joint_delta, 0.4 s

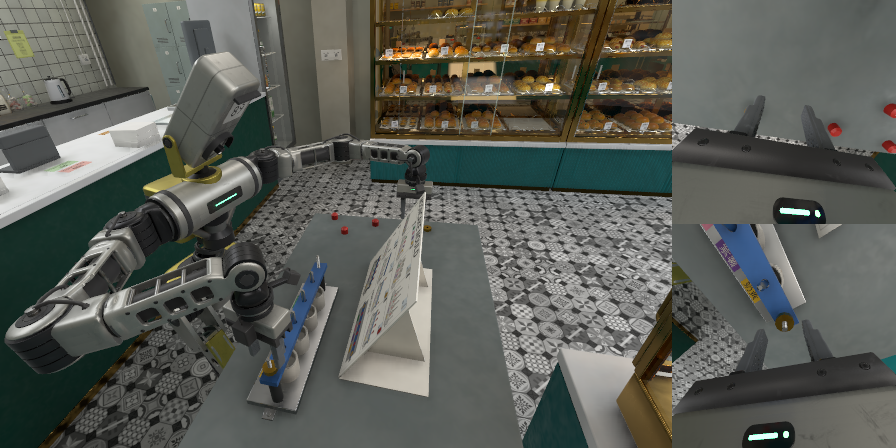R joints 95 54 -83 103 -85 100 -42, 437 -249 1001, 0 0 -100, 100 3 0, 49. L joints 84 67 -79 77 -91 94 -65, 474 448 942, 1 -5 -100, -97 -26 1, 52. Torso joints 386. Base. Camera 783 -521 1529, -46 72 -52, 86 51 -6

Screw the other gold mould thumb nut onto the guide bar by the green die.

R500500500499500500499500 L477415485266459456349500 B500500500
